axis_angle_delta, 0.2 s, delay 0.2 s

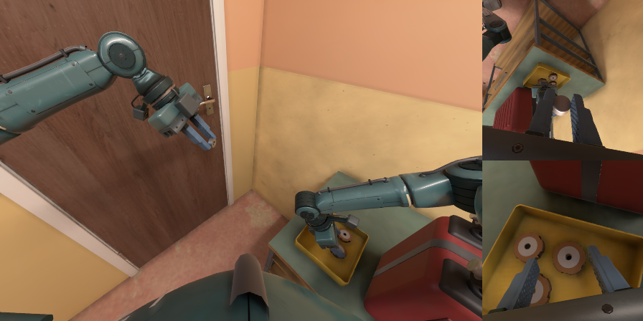R 347 -302 52, -14 -64 -75, -97 23 -1, 62. L 441 95 371, 8 -53 -84, 92 -29 27, 21. Base. Head 2 41. Camera 114 3 590, 76 3 -65, 3 -100 0

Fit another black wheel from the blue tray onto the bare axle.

right position: 4.5 5.2 7.3; rotation: 0.35 0.01 0.94 6.8
left position: 0.0 0.0 0.0; gripper: 0.0
